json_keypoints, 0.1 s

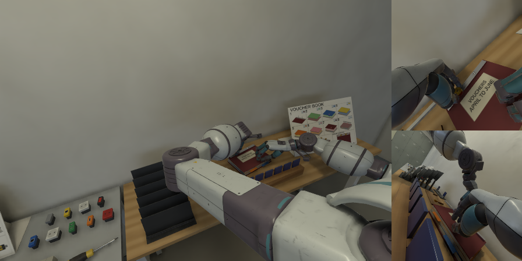R 733 -25 66, 25 53 -81, 34 74 58, 6, tips 21 45 153, 33 71 155, 9 72 154. L 832 80 65, 0 1 -100, -99 10 0, 8, tips 12 -44 151, 34 -77 155, 8 -69 152. Base. Camera 10 429 822, 83 -11 -55, -20 -97 -10
{"right": {"points": [703.3, -88.7, 163.6, 728.6, -34.9, 58.6, 737.3, -15.7, 73.7], "thumb": [21.2, 45.2, 152.7], "index": [33.4, 71.4, 154.7], "middle": [9.2, 71.5, 154.5]}, "left": {"points": [832.2, 78.4, 184.9, 818.0, 81.2, 65.0, 845.9, 78.3, 64.9], "thumb": [12.4, -44.3, 151.3], "index": [34.1, -76.9, 154.7], "middle": [8.5, -68.6, 152.0]}, "base": [0.0, 0.0, 0.000]}

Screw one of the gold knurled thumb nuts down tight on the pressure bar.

{"right": {"points": [703.7, -88.1, 156.2, 726.4, -39.3, 47.2, 739.6, -10.3, 69.9], "thumb": [20.5, 31.8, 156.2], "index": [34.0, 70.9, 155.2]}, "left": {"points": [832.4, 74.8, 182.9, 822.3, 77.6, 63.0, 842.1, 74.8, 62.9], "thumb": [16.4, -69.3, 142.3], "index": [31.2, -57.4, 148.0], "middle": [8.1, -62.9, 150.1]}}
